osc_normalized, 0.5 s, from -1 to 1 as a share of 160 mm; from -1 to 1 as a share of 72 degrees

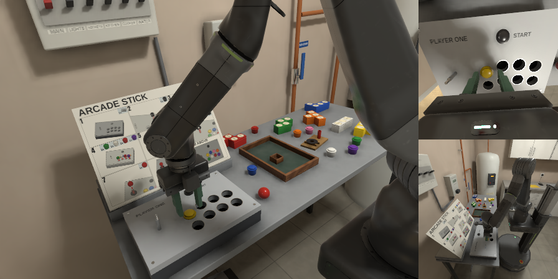R 416 290 885, 0 0 -100, 0 -100 0, 43. Base. Camera -24 470 1305, 77 -45 -46, -54 -84 -9

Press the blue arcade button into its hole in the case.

[0.179, -0.551, 0.079, 0.003, -0.001, -0.117, 0.22, 0.000, 0.000, 0.000]
